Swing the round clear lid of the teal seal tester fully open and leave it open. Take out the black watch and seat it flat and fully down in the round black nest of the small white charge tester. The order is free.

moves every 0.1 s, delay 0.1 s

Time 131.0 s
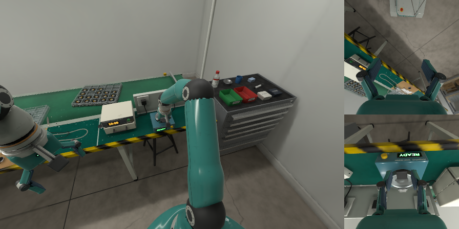C544 R487657402491595530404500471045e521559335 L429590289500600500453500412096e451545222

R501499500
hold
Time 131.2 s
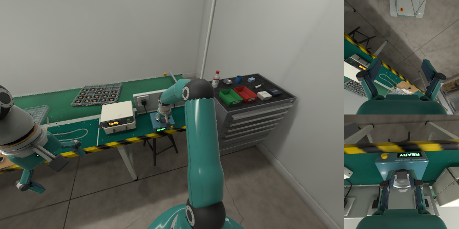C544 R488657402491595530404500471030e521559335 L429590289500600500453500412096e451545222

hold
R501496500500500500497 L501499500
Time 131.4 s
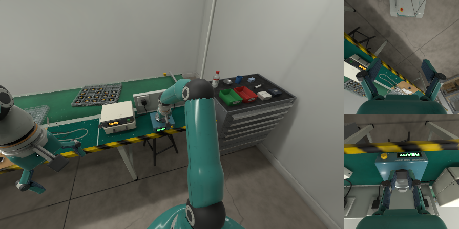C544 R487657402491595530404500471028e521559335 L429590289500600500453500412096e451545222

R501485502
R500471505501501500500
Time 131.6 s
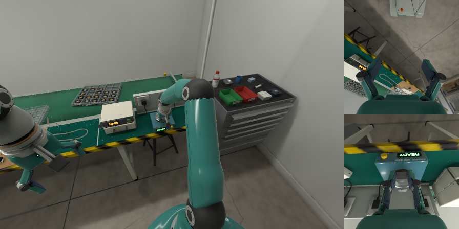C544 R487656402491595529404500471028e521559334 L429590289500600500453500412096e451545222

R498459511503501501500
R496456517503500501500
